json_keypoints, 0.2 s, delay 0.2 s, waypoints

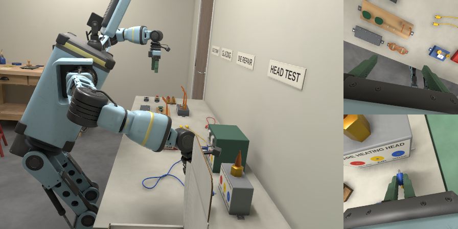R 495 -610 863, 49 -9 -87, -18 -98 1, 13. L 467 397 1133, 0 0 -100, 0 -100 0, 110. Base. Camera 144 -1391 1367, 24 93 -28, 97 -23 8
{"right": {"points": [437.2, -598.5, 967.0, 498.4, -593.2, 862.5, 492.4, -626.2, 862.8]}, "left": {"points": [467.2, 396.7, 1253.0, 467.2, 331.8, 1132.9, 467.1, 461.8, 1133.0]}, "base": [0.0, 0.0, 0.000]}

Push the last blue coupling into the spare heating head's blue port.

{"right": {"points": [445.8, -599.1, 961.5, 505.9, -599.9, 857.2, 502.1, -620.9, 857.3]}, "left": {"points": [466.8, 396.8, 1253.2, 466.9, 331.8, 1133.1, 466.7, 461.8, 1133.2]}, "base": [0.4, 0.0, 0.000]}
